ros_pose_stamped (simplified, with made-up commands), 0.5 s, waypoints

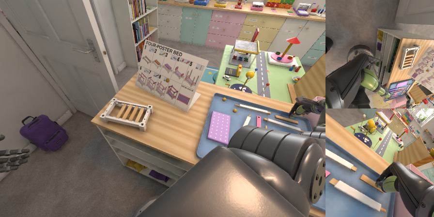R 13 -861 47, -1 1 -100, 49 -87 -1, 0, tips 15 43 124, 16 54 126, 6 43 73, -10 40 65, -21 39 58. L 489 201 242, -22 -96 -18, -17 -14 98, 96, tips 15 12 123, 21 -106 124, 4 -106 125, -13 -107 122, -28 -104 102. Base. Head -37 49. Camera 82 -49 618, 52 -39 -76, -61 -80 0
right_pose: {position: {x: 0.0128, y: -0.8614, z: 0.0469}, orientation: {x: -0.968, y: -0.253, z: 0.001, w: 0.004}}
right_gripper: {position: 0.0000}
right_thumb: {thumb_x: 0.0151, thumb_y: 0.0427, thumb_z: 0.1244}
right_index: {index_x: 0.0164, index_y: 0.0539, index_z: 0.1258}
right_middle: {middle_x: 0.0062, middle_y: 0.0434, middle_z: 0.0728}
right_ring: {ring_x: -0.0097, ring_y: 0.0400, ring_z: 0.0647}
right_little: {little_x: -0.0212, little_y: 0.0391, little_z: 0.0584}
left_pose: {position: {x: 0.4893, y: 0.2009, z: 0.2423}, orientation: {x: 0.754, y: -0.139, z: -0.030, w: 0.641}}
left_gripper: {position: 0.0960}
left_thumb: {thumb_x: 0.0150, thumb_y: 0.0120, thumb_z: 0.1231}
left_index: {index_x: 0.0211, index_y: -0.1056, index_z: 0.1242}
left_middle: {middle_x: 0.0040, middle_y: -0.1062, middle_z: 0.1253}
left_ring: {ring_x: -0.0126, ring_y: -0.1069, ring_z: 0.1215}
left_little: {little_x: -0.0281, little_y: -0.1044, little_z: 0.1022}
base: {forward: 0.0000, left: 0.0000, turn_left: 0.000}
head: {pan: -0.651, tilt: 0.863}

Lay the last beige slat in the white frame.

right_pose: {position: {x: 0.0140, y: -0.8614, z: 0.0332}, orientation: {x: -0.967, y: -0.253, z: 0.002, w: 0.004}}
right_thumb: {thumb_x: 0.0158, thumb_y: 0.0474, thumb_z: 0.1230}
right_index: {index_x: 0.0171, index_y: 0.0485, index_z: 0.1243}
right_middle: {middle_x: 0.0063, middle_y: 0.0435, middle_z: 0.0688}
right_ring: {ring_x: -0.0097, ring_y: 0.0410, ring_z: 0.0611}
right_little: {little_x: -0.0210, little_y: 0.0401, little_z: 0.0557}
left_pose: {position: {x: 0.4898, y: 0.2017, z: 0.2419}, orientation: {x: 0.754, y: -0.138, z: -0.030, w: 0.641}}
base: {forward: -0.0001, left: 0.0000, turn_left: 0.000}
